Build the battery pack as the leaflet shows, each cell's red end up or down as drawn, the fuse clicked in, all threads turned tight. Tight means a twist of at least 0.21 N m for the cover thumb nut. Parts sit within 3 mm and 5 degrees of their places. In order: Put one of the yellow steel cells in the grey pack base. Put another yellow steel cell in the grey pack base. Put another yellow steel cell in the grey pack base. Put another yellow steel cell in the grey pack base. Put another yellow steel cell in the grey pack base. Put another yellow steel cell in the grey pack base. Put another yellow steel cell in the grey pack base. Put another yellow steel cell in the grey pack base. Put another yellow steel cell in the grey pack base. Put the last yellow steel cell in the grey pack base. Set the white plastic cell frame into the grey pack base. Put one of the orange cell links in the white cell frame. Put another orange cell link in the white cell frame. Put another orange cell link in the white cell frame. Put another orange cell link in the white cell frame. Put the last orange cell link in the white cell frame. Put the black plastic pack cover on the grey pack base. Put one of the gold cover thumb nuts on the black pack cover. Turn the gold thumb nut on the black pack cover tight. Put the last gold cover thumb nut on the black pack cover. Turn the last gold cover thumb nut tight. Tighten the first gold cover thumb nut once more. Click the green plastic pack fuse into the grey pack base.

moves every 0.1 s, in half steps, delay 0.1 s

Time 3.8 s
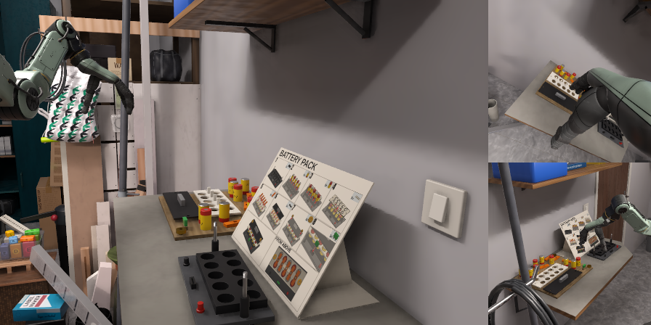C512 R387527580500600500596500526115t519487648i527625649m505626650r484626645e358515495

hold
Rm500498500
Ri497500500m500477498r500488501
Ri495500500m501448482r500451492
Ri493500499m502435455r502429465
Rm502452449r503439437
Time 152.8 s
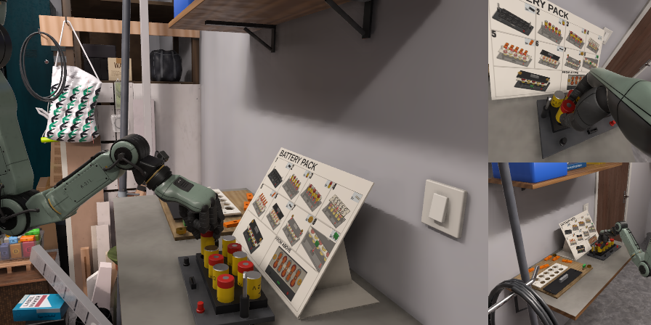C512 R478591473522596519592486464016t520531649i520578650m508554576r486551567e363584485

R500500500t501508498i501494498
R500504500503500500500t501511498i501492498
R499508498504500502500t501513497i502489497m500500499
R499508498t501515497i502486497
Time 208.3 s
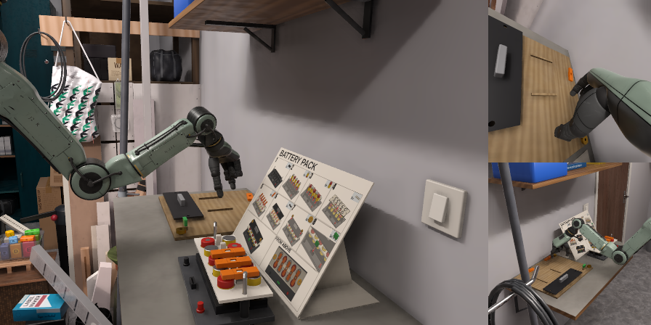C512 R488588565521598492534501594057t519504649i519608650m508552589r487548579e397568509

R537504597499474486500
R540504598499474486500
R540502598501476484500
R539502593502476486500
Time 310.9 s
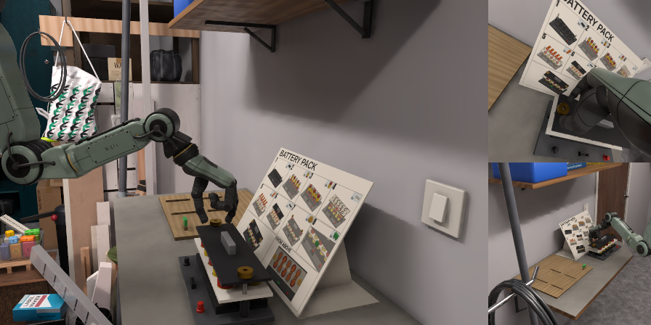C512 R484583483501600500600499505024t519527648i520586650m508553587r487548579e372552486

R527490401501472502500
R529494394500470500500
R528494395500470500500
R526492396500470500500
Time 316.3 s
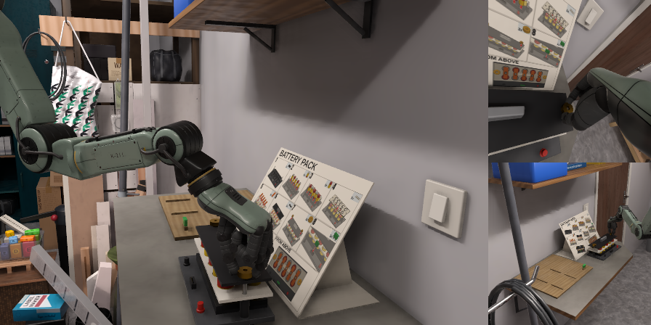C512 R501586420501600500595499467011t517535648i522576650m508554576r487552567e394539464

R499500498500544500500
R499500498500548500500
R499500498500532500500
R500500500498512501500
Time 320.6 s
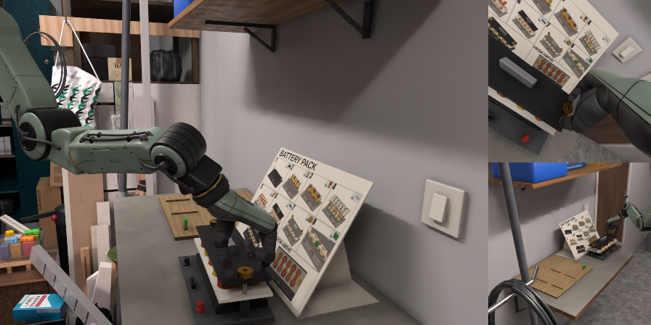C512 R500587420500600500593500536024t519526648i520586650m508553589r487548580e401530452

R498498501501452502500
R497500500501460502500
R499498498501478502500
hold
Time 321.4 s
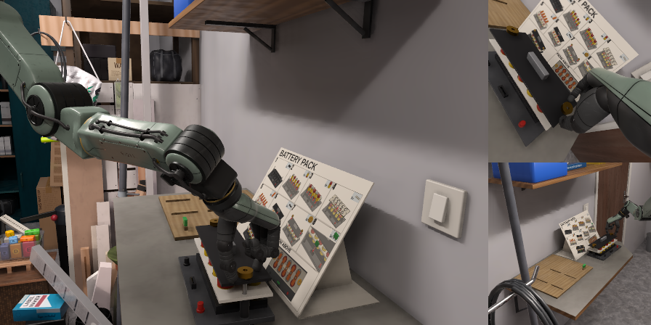C512 R500586420500600500576500565024t519526648i520586650m508553589r487548580e410517444

Rt500504500i500496500
Rt501508500i501492500
Rt500510500i501490500
Rt501505499i501494499
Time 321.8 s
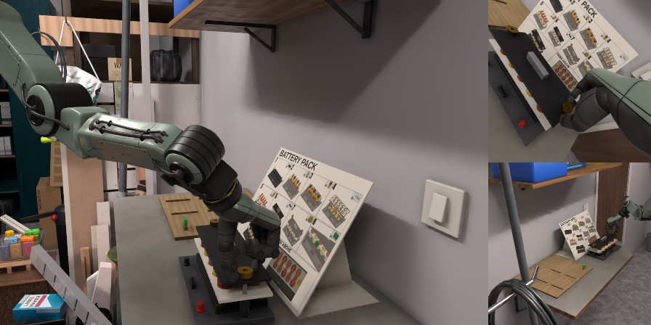C512 R500586420500600500576500565017t520531648i520581650m508553589r487548580e410517444

Rt501514496i502485496m500500497r500501497
Rt502523492i504476491m500500496r500500496
R500500500t503528490i505472489
Rt503528490i505472489m500500496r500500497
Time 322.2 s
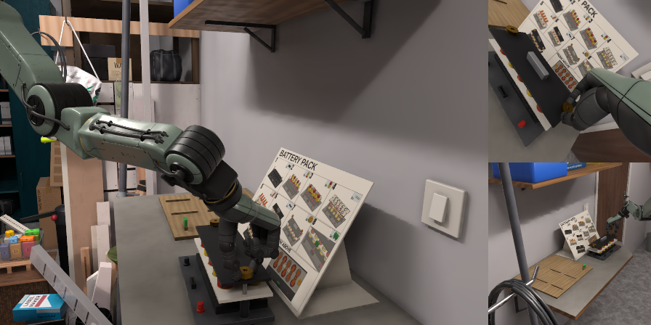C512 R500587420499600500576500565010t520536648i521577649m508553586r487549577e410517444

R500498500500512500500m500500496r500500497
R500498500500528500500r500500497
R498498501499542498500t503527491i504473490m500500496r500500497
R500498500499552498500t505526492i504475491m500500496r500501497
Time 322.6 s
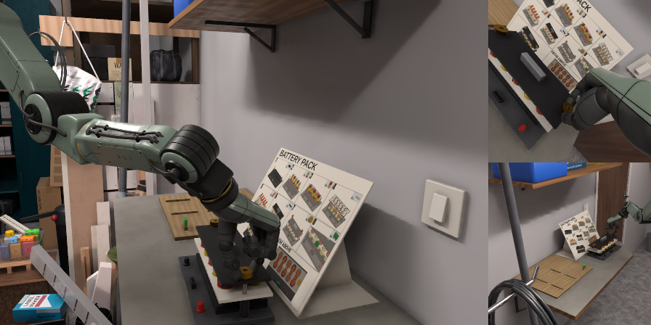C512 R500587420499600500585500553010t517536648i521576649m508553582r487548573e408521446

R500498497499544498500t508525492i504476491r500501497
Rt511524492i504477492m500500497r500501497
R502500496500506500500t512522493i503479493m500501497
Ri502480494r500501498
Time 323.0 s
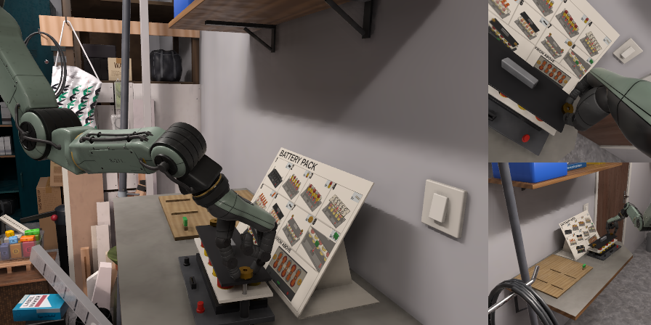C512 R500587420500600500595500532010t513536647i522576649m508553577r487550569e401530452

Rt512521494i501481494r500502499
hold
Rt512520494i501482494r500501499
R500500497500510500500t512519495i502483495
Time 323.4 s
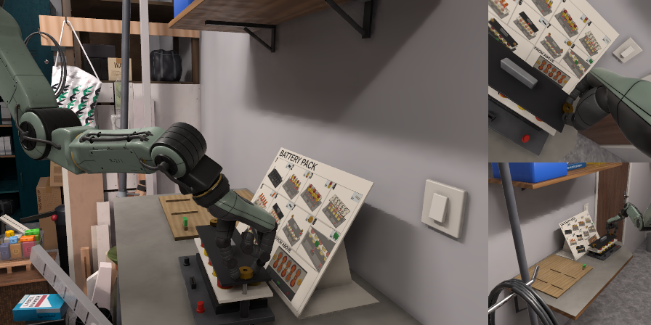C512 R500587420500600500595500531011t515535648i521576650m508554576r487552568e401530452

R500500497500524500500i501484495
R500500497500538500500
R500500500500550500500t510519495i501484495
R499500498499542498500
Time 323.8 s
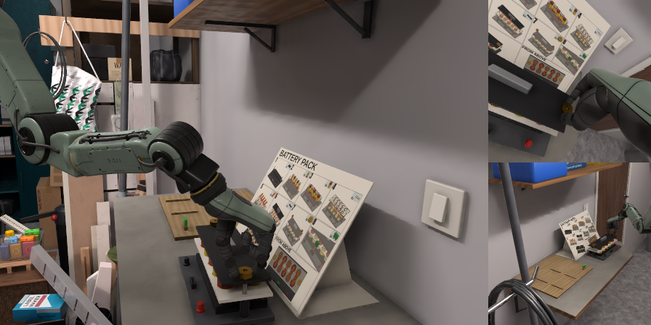C512 R501586420500600501599500511011t518535648i521576650m508554576r487552567e398533455

R499500498497520500500
hold
R499500498500502500500
hold
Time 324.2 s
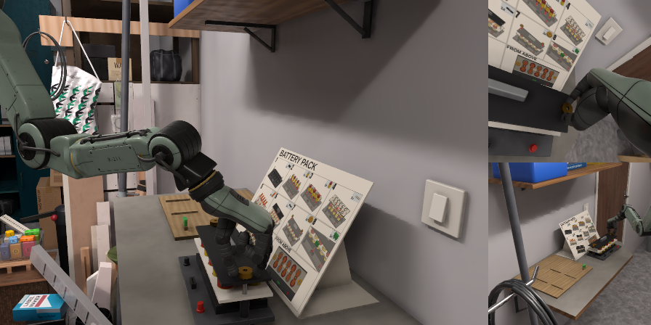C512 R501586420500600500600500498012t517534648i521576650m508554576r487552567e396536459

hold
R500500500500516500500
R500500500500532500500t511519494i502485495
R499500506500546500500
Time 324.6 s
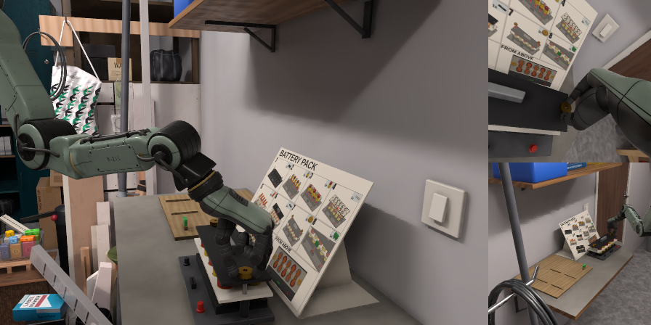C512 R500586419500600500599500490011t519535648i521576650m508554576r487552567e396536459

R501500507500550500500
R502500509500532500500t509520494i502484495
R503500510500512500500t510522493i502483494
Rt512522493i503482494
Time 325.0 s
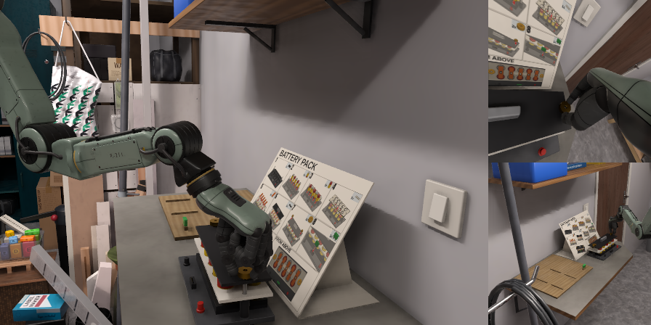C512 R500587419500600500593500464010t517536648i521576649m508554576r487552567e394539464

hold
hold
R505500509500516500500
R503500510500530500500
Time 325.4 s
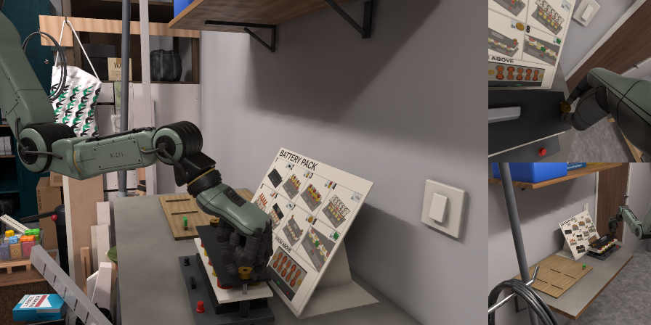C512 R500587419500600500592500462010t517536648i521575649m508554576r487552567e394539464

R503500510500530500500
R505500509501522502500
R505500509501512502500t516522493i502483495
R503500508500506500500
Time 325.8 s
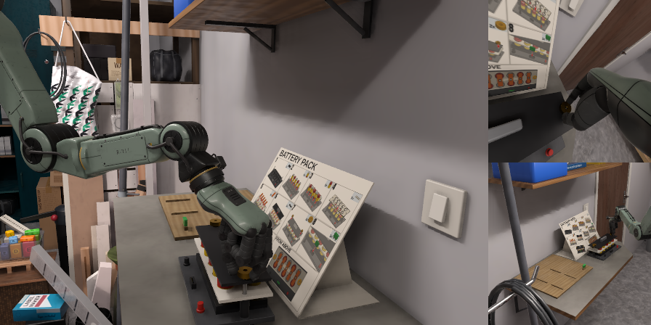C512 R500586419500600500584500446011t518535648i521576649m508554576r487552567e394540466

hold
Rt510522493
hold
Rt509521494i502484495
Rt507516496i501488497
Rt502505499i500496499
Rt500499500i501500500
Ri500501500
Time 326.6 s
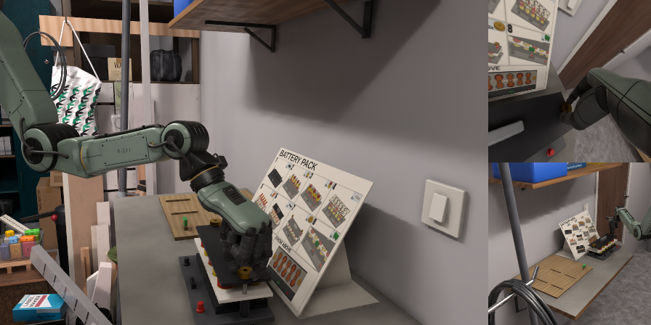C512 R500586419500600500583500445012t521534649i521577650m508554576r487552567e394540467

Rt501500500
Rt501500500i499501500
Rt502498500i500503500
Rt501493500i499507500m500499504r500499504
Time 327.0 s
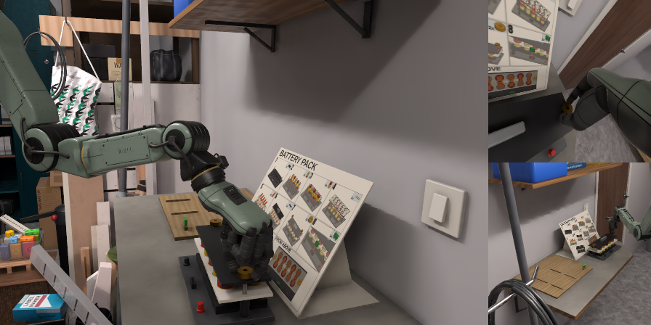C512 R500587420500600500583500444015t520532649i520579650m508554576r487552567e394540467

Rt500492500m500499507r500498506
Rt498495500m500500507r500499506
Rt499499500m499500507r500499507
Rt499501500m500500503r500499506
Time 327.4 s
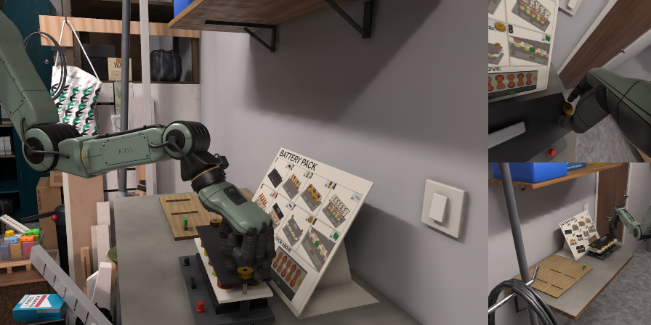C512 R501587420500600500583500444025t520525649i520585650m508553582r487550573e394540467

R498494501m500500503r500499505
R498472504m500500503r500499503
R493450511500502500500
R480440530500506500500m500500503
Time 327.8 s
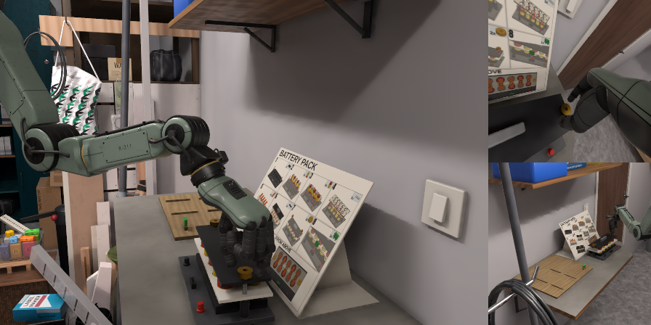C512 R500582420500600500583500444024t520526649i520586650m508553587r487549579e394540467

R465448553502510499500m500500502
R453472570503512500500m500500502
R447496582503514500500
R446510587504516499500
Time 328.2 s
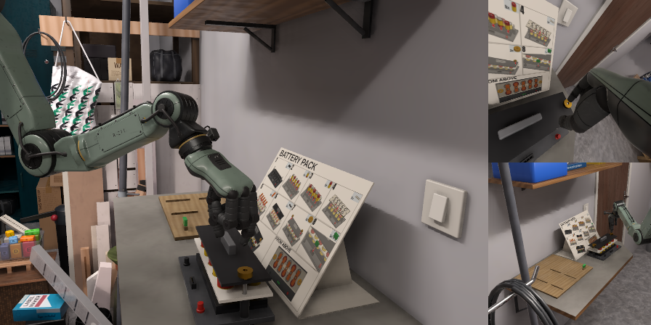C512 R492574433502600501578499438024t520526649i520586650m508552589r487548580e389544473

R446516587504516499500
R447516589503516500500
R449516590503516500500
R451516591504518499500
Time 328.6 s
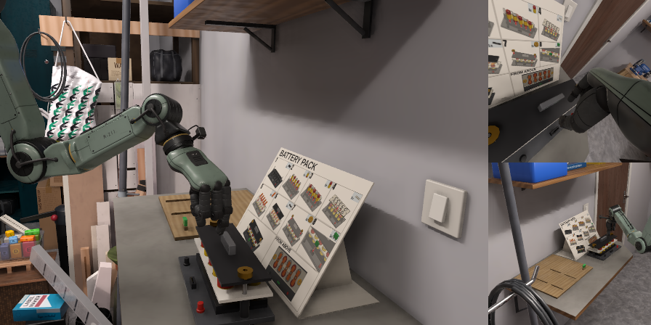C512 R481576452504600502570499429024t520526649i520586650m508552589r487548580e377550482

R454516591504518499500
R457516594504516499500
R459516595503516500500
R462514595502516499500
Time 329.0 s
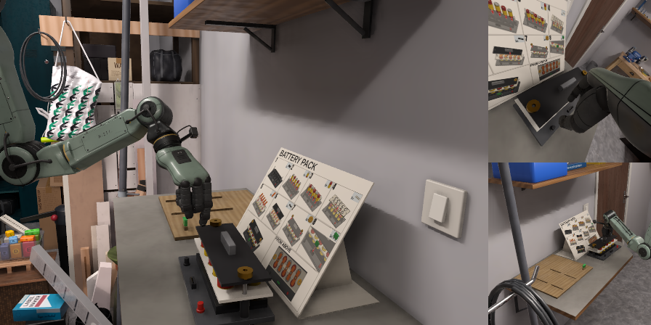C512 R471579472506600504560499420024t520526649i520586650m508552589r487548580e366553489

R466516597503516498500
R470516599504516499500
R473516599504516499500
R477516601504516499500
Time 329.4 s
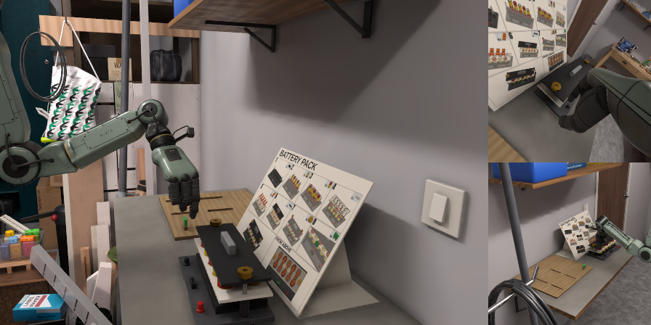C512 R464582493509599504550499413024t520526649i520586650m508552589r487548580e361554493

R481516603503516500500
R483514602502516499500
R483514602503514498500
R483520599503514498500
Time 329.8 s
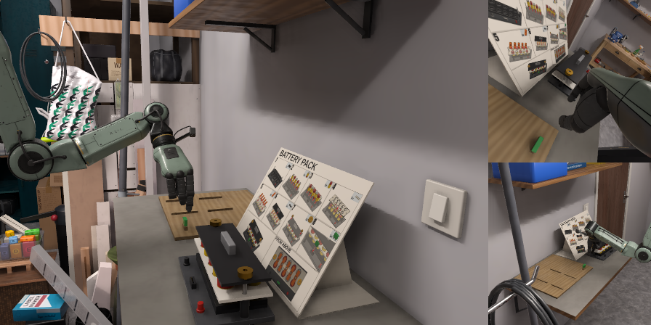C512 R460585516512599504538499408024t520526649i520586650m508552589r487548580e364553499

R486528589502514499500
R490540559503508500500
R495546526503504500500
R498530507
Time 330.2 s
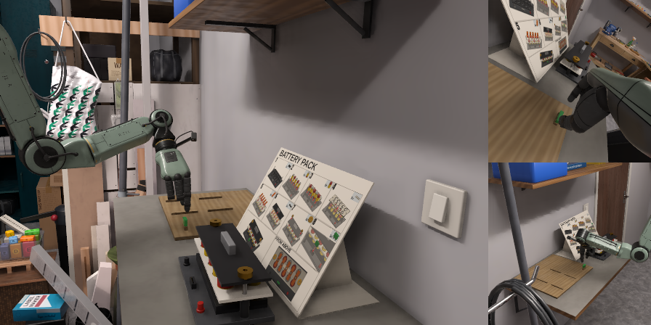C512 R457593531514599504531499405024t520526649i520586650m508552589r487548580e368551507

R498510501
hold
hold
hold
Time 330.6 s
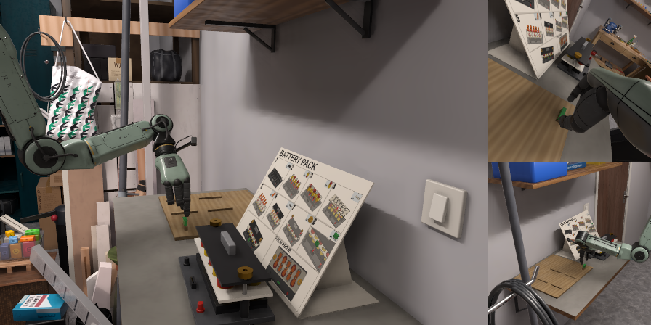C512 R457595532514599504530500405024t520526649i520586650m508552589r487548580e367551507

R500516500
R498532501501498502500
R498536501
R500530500
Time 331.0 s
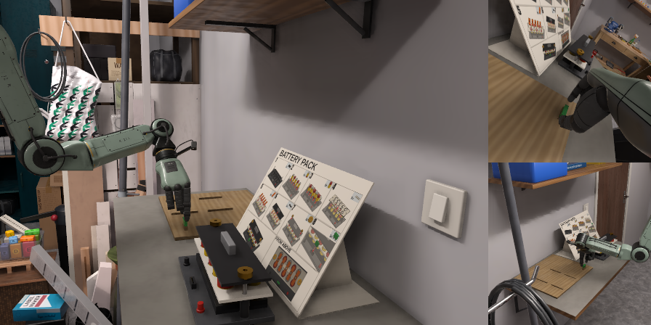C512 R457600532513599505531501405024t520526649i520586650m508552589r487548580e367552506

R500522500
R499512498
R499504498
hold
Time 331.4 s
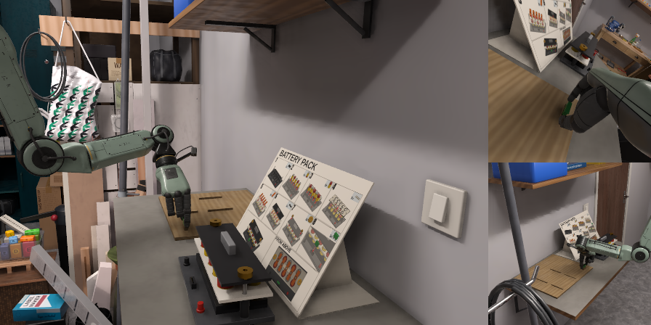C512 R457604532513599505531501405024t520526649i520586650m508552589r487548580e367552506

hold
Rt499504500i500497500
Rt499505500i500495500
hold
Rt500504500i501495500
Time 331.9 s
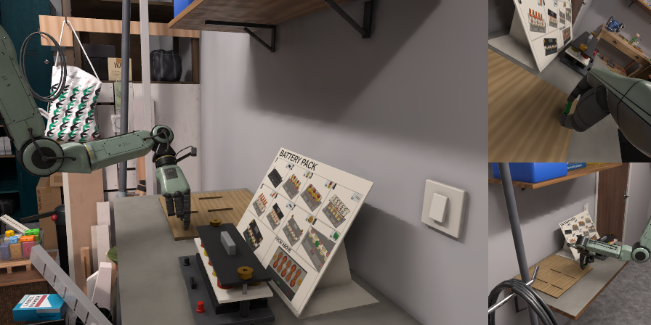C512 R457604532513599505531501405018t519530649i520583650m508552589r487548580e367552506

Rt500504500i500495500
Rt500504500
Rt501506498i501493498m500500499r500500499
Rt501515496i502485496m500500496r500500497
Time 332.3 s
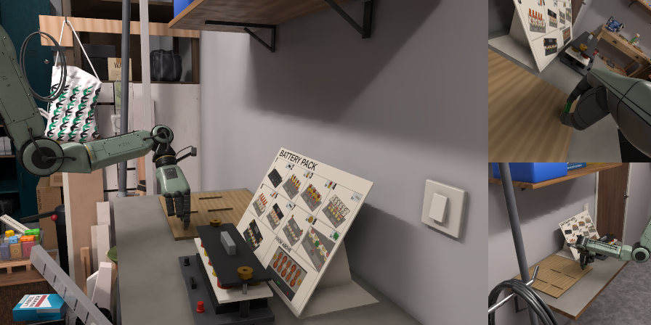C512 R457604532513599505531501405013t519533649i520579650m508553589r487548580e367552506

R499486498t502519494i503481494r500500496
R499460496t502518495i503483495m500500496
R498442478t502518495i503483495m500500496r500500497
R496438452m500500496r500500497
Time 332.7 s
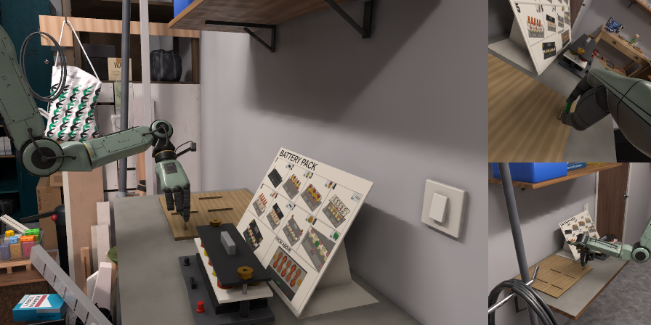C512 R457598531513599505531501405011t519535648i521577650m508553585r487548576e366552506

R493452429498502501500t502516495i502484495m500500496r500500497
R493474412t502516496i502485496m500500496r500500497
R491492401499502498500t502515496m500500496r500501497
R494500398499502498500m500500497r500501497
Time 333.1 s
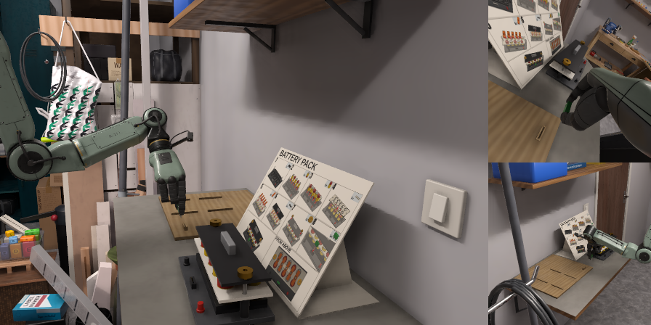C512 R455589515513599505531501405011t519535648i521577650m508553580r487548572e363553500

R499502397t502514497i502486496m500501497r500501497
R506504397497502500500t502513497i502487496r500501498
R512504397497504500500t501512497m500501498
R517504398i501488497r499502499
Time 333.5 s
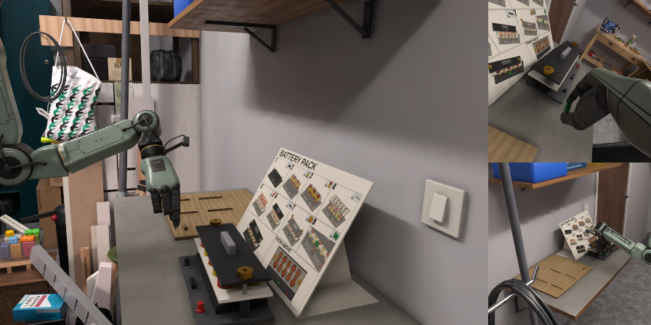C512 R455590492513599505529501404012t520535648i521577650m508554576r487550569e356555493

R524502400499502498500t501511497i501489497
R531502403499502498500
R539502404
R545504407497502500500
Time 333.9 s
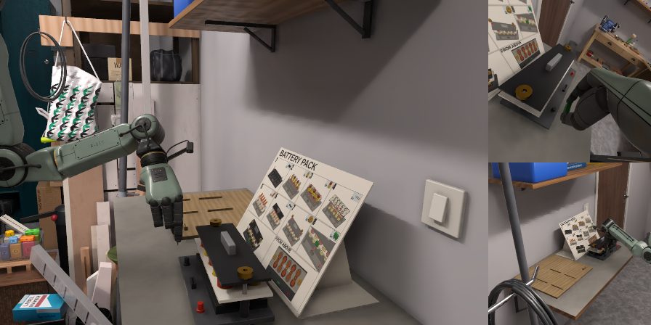C512 R461590470513599505528501404012t519535648i521577650m508554576r486552568e357555490

R547506410497504500500
R547510413
R536522432
R521540461
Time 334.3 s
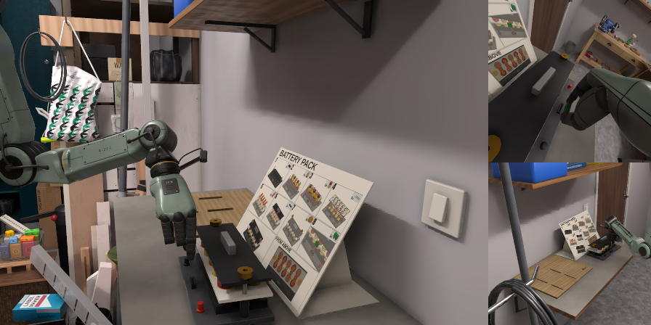C512 R471592451512599504526501404012t519535648i521577650m508554576r486552568e367553487

R509538485
R503520498
hold
hold
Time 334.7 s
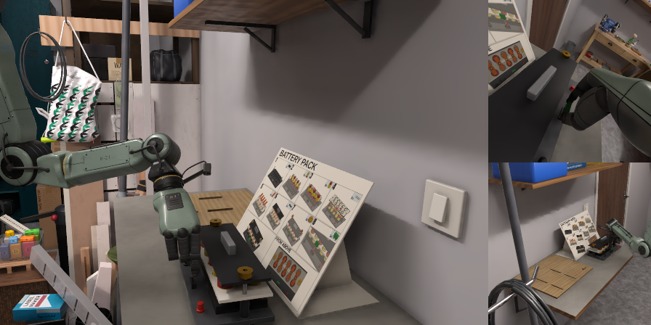C512 R473599447513599504526500404012t519535648i521577650m508554576r486552568e369553485

hold
hold
R498504501499502498500
R498508501
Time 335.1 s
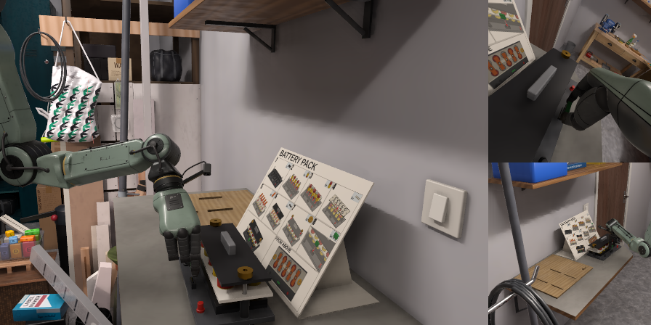C512 R473599447513599504526500403012t519535648i521577650m508554576r486552568e368553485

R498508501497500500500
R500506500
R500504500
R500504500
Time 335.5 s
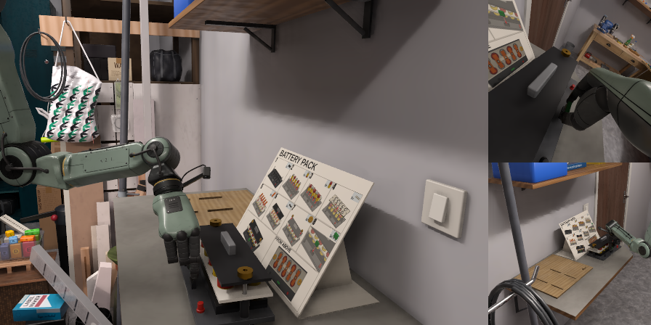C512 R472600447513599502526498403012t519535648i521577650m508554576r486552568e368553486

R500504500
R500504500
R500504500
R500504500
R500504500t502513497i502488497
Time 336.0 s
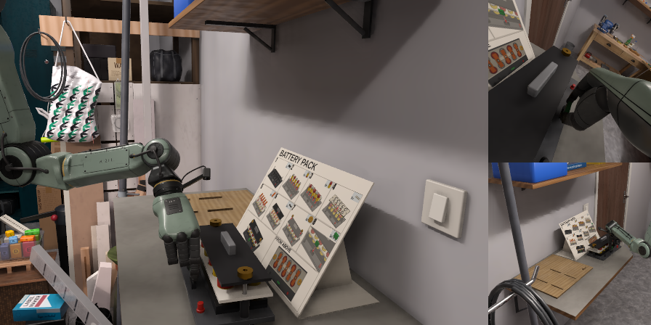C512 R472601447514599502526498403012t519534648i521577650m508554576r486552568e368553486

hold
hold
R500506500t502521494i503480493m500500501
R499508498t503529490i505472489
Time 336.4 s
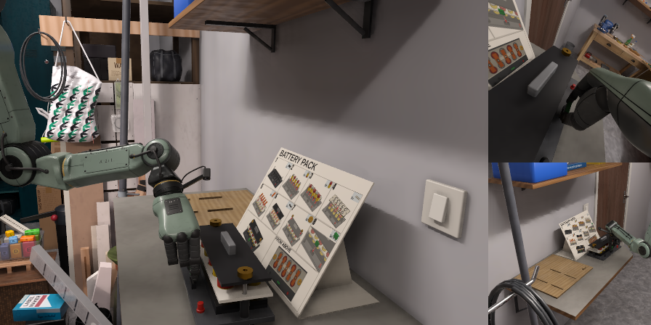C512 R472601447514599502526498403012t520535648i521577650m508554576r486552568e368553486

R499508498t503530490i505471489
R500510500t503531489
R500510500m500500499
hold
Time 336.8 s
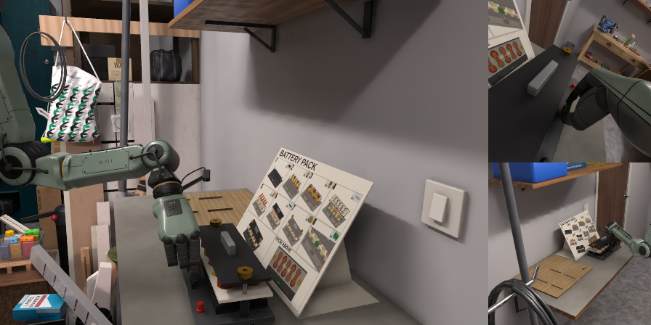C512 R472602447514599502526498403011t519535648i521576649m508554576r486552568e368553486

R499510498
R499512498
R499514498
R499516498
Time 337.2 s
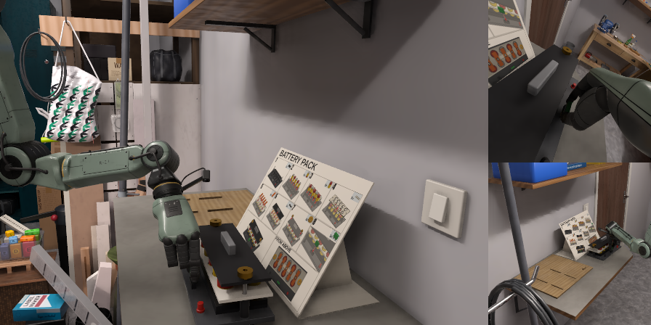C512 R472602447514599502526498403011t519535648i521576649m509554575r486552568e367553486

R499518498
R497522500
R497524500
R499522498
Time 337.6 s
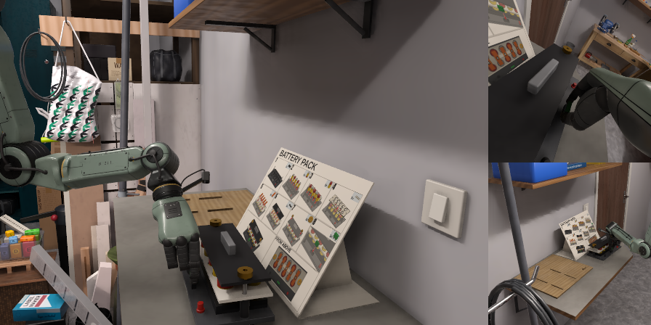C512 R472604447514599502526498403011t519535648i521576649m509554575r486552568e367553486

hold
hold
R500518500
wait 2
R500508500
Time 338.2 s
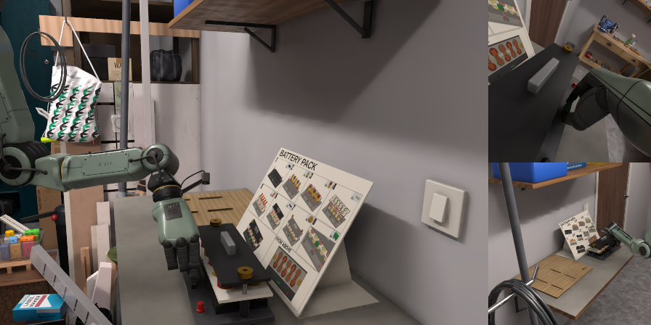C512 R472604447514599502526498403011t519535648i521576649m509554575r486552568e367553486

R500498500t505530489
R500498500
hold
hold
